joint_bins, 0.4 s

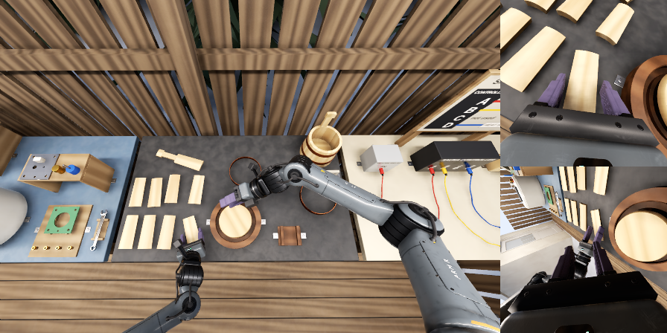R joints 47 26 -74 89 -51 8 -59, 387 80 1016, -21 78 -58, 15 -56 -81, 36. L joints -17 31 -57 96 59 -34 -144, 294 249 824, 69 25 -68, 34 -94 0, 66. Torso joints 684. Base. Head 0 66. Camera 219 0 1714, 41 0 -91, 0 -100 0

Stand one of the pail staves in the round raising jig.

128 128 128 128 128 128 128 98 129 127 129 125 126 127 130 71 128 128 128 128 128 128
